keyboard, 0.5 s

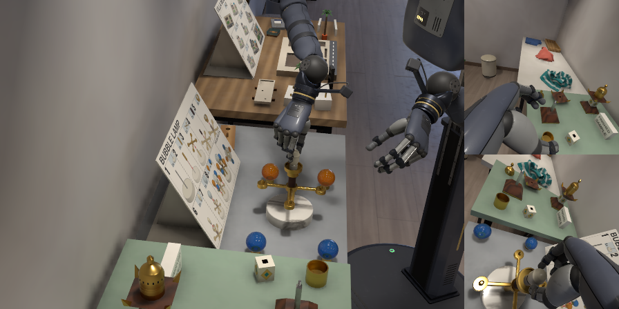R 179 859 1336, 0 100 0, -53 0 -84, 17, tips 15 24 124, 15 67 126, 6 44 69, -10 41 62, -22 40 55. L 326 714 1110, -77 63 -7, -6 4 100, 64, tips 15 -7 125, 24 -86 125, 6 -86 125, -10 -40 66, -21 -39 60. Camera 1864, 1 54 84, 100 -2 0

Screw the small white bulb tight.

R> x14 thumb -14 11 0 index 14 -12 0 L> x1
